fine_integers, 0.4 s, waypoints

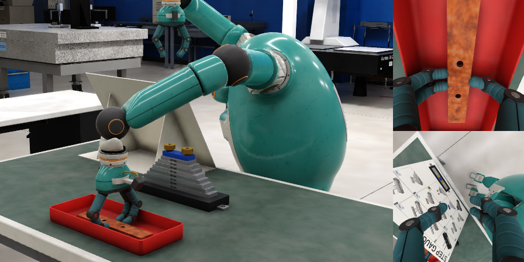R 319 -45 329, -1 0 -100, -94 -35 1, 40, tips 0 -29 145, 12 28 146, -12 28 147. L 411 659 4, 1 1 -100, 64 77 1, 29, tips 0 24 129, 12 -22 131, -12 -22 131. Base. Camera 223 1924 499, 1 -98 -21, -100 -1 1
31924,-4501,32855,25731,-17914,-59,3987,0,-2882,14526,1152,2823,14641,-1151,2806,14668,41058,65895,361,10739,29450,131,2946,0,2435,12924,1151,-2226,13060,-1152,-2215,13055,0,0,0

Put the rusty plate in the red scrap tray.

31927,-4513,32834,25729,-17912,-63,4035,0,-2892,14523,1151,2761,14625,-1151,2814,14662,41057,65894,356,10746,29453,150,4421,0,3303,12981,1151,-3129,13101,-1151,-3123,13103,-5,4,2
